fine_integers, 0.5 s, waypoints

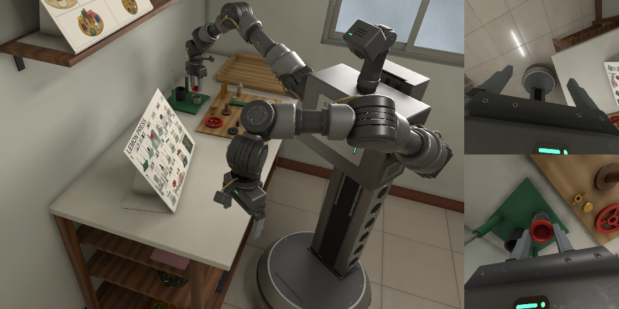R 161 -836 104, 0 0 -100, -12 99 0, 45. L 606 103 289, 0 0 -100, 0 -100 0, 110. Base. Camera 1032 587 1001, -49 -62 -62, -81 59 5
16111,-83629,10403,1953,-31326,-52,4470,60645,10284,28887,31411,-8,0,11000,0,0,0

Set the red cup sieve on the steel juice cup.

16082,-83715,6657,1955,-31329,-40,3514,60595,10221,28870,31416,-6,0,11000,17,3,11
